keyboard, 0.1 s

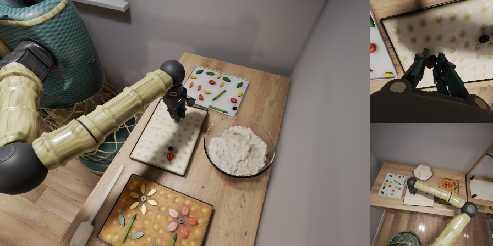R -58 723 532, 1 100 0, -74 1 -68, 20. Camera 802, -3 83 56, 100 4 0

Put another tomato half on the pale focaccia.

> a10 f2 s23 e2 x2
